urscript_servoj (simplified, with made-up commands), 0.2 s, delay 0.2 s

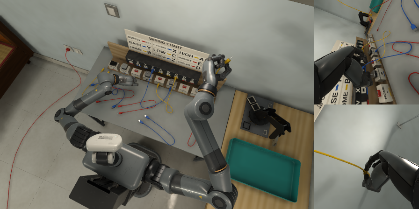R joints -15 122 59 115 55 -48 -5, 543 -275 1536, 81 -58 -4, 57 79 23, 1, tips 17 32 108, 25 54 110, 6 45 63, -14 43 56. L joints 8 58 -6 133 68 -59 -40, 535 197 1006, 54 0 -84, -23 96 -15, 15, tips 18 -24 108, 26 -68 109, 6 -43 74, -13 -40 66. Torso joints 646. Base. Camera 95 -193 2108, 31 14 -94, 41 -91 0
right: servoj([-0.2674, 2.1253, 1.0212, 2.0035, 0.9561, -0.8446, -0.0954])
right: rq_move(252)
right: set_thumb([0.017, 0.032, 0.108])
right: set_index([0.025, 0.054, 0.110])
right: set_middle([0.006, 0.045, 0.063])
right: set_ring([-0.014, 0.043, 0.056])
left: servoj([0.1408, 1.0082, -0.0997, 2.3274, 1.1943, -1.0316, -0.7051])
left: rq_move(214)
left: set_thumb([0.018, -0.024, 0.108])
left: set_index([0.026, -0.068, 0.109])
left: set_middle([0.006, -0.043, 0.074])
left: set_ring([-0.013, -0.040, 0.066])
set_torso([0.646])
set_base([0.000, 0.000, 0.0000])

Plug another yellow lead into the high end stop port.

right: servoj([-0.2360, 2.2564, 1.0451, 1.8942, 1.0567, -0.8614, -0.1117])
right: rq_move(255)
right: set_thumb([0.020, 0.042, 0.103])
right: set_index([0.024, 0.044, 0.102])
right: set_middle([0.006, 0.045, 0.064])
right: set_ring([-0.013, 0.042, 0.057])
left: servoj([0.1424, 1.0081, -0.1011, 2.3274, 1.1937, -1.0322, -0.7040])
left: set_thumb([0.017, -0.024, 0.108])
set_base([0.000, 0.000, -0.0003])
